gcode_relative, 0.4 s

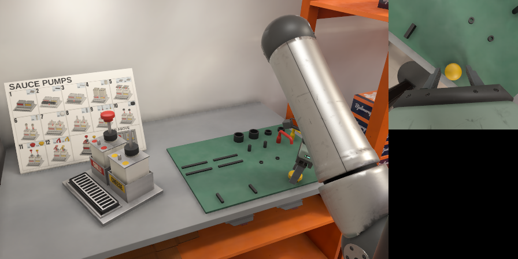R 495 -221 833, 19 18 -96, 71 -71 0, 62. Camera -176 382 1458, 81 -32 -48, -37 -93 -1

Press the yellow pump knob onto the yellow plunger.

G91 G1 X0.0 Y-0.1 Z-3.2 A0.0 B0.3 C0.0 S62.1
